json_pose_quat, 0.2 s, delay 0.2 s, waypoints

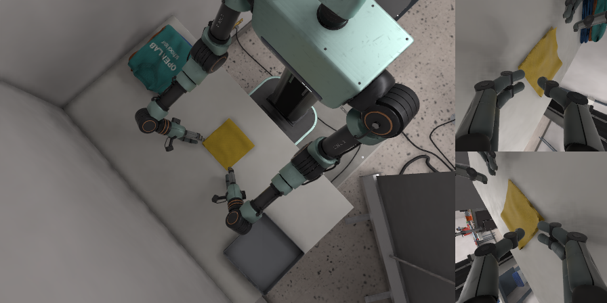R 432 -112 54, -40 61 -68, 43 -53 -73, 20, tips 0 -19 146, 12 18 147, -12 18 147. L 431 78 55, -40 -61 -68, -43 -52 73, 20, tips 0 19 145, 12 -18 146, -12 -18 147. Base. Camera 472 101 1322, -7 -7 -99, -74 68 0
{"right": {"position": [0.432, -0.112, 0.054], "rotation": [0.384, -0.870, -0.292, 0.102], "gripper": 0.020, "thumb": [0.000, -0.019, 0.146], "index": [0.012, 0.018, 0.147], "middle": [-0.012, 0.018, 0.147]}, "left": {"position": [0.431, 0.078, 0.055], "rotation": [0.389, 0.867, -0.294, -0.101], "gripper": 0.020, "thumb": [0.000, 0.019, 0.145], "index": [0.012, -0.018, 0.146], "middle": [-0.012, -0.018, 0.147]}, "base": [0.000, 0.000, 0.000]}

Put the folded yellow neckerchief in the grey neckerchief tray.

{"right": {"position": [0.436, -0.126, 0.080], "rotation": [0.355, -0.867, -0.347, 0.036], "middle": [-0.012, 0.019, 0.147]}, "left": {"position": [0.435, 0.091, 0.081], "rotation": [0.355, 0.865, -0.352, -0.038], "gripper": 0.021, "index": [0.012, -0.019, 0.146]}}
